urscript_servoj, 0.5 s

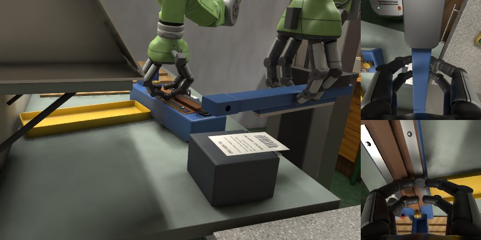R joints -33 46 -3 61 115 144 163, 553 65 74, -3 -17 -98, 99 -17 0, 17, tips 19 -18 130, 18 16 130, -18 10 128, -18 -11 127. L joints 26 -7 82 39 118 151 1, 483 396 160, 0 0 -100, 1 100 0, 29, tips 18 22 146, 18 -22 146, -18 -23 146, -18 22 146. Torso joints 823. Base. Camera 926 731 292, -50 -79 -35, -85 52 5
servoj([-0.5684, 0.7952, -0.0459, 1.0724, 2.0067, 2.5116, 2.8402]) # right
rq_move(220) # right
set_thumb([0.019, -0.018, 0.130]) # right
set_index([0.018, 0.016, 0.130]) # right
set_middle([-0.018, 0.010, 0.128]) # right
set_ring([-0.018, -0.011, 0.127]) # right
servoj([0.4576, -0.1216, 1.4244, 0.6859, 2.0566, 2.6276, 0.0195]) # left
rq_move(197) # left
set_thumb([0.018, 0.022, 0.146]) # left
set_index([0.018, -0.022, 0.146]) # left
set_middle([-0.018, -0.023, 0.146]) # left
set_ring([-0.018, 0.022, 0.146]) # left
set_torso([0.823])
set_base([0.000, 0.000, 0.0000])

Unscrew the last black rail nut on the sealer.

servoj([-0.5750, 0.6551, 0.0491, 1.1899, 2.1256, 2.3125, 1.9169]) # right
rq_move(253) # right
set_thumb([0.019, -0.013, 0.129]) # right
set_index([0.018, 0.008, 0.127]) # right
set_middle([-0.018, 0.008, 0.128]) # right
set_ring([-0.018, -0.009, 0.128]) # right
servoj([0.4567, -0.1220, 1.4283, 0.6840, 2.0542, 2.6301, 0.0182]) # left
rq_move(226) # left
set_thumb([0.018, -0.011, 0.129]) # left
set_index([0.019, 0.024, 0.117]) # left
set_middle([-0.017, 0.023, 0.117]) # left
set_ring([-0.017, -0.023, 0.119]) # left
set_base([0.000, 0.000, 0.0001])
